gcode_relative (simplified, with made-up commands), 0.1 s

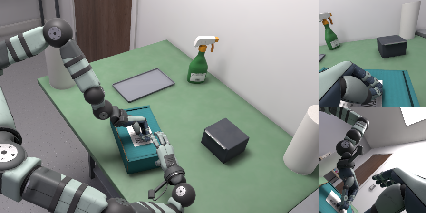R 524 -199 152, 14 84 -53, 8 53 85, 81, tips 12 -11 103, 18 88 105, 3 89 105, -11 90 102. L 552 -97 93, 23 -63 -74, -94 -34 0, 0, tips 12 -35 104, 18 -42 105, 4 -41 105, -9 -38 99. Base. Camera 77 -816 1017, 44 61 -66, 86 -51 10

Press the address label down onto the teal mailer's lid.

G4 P0
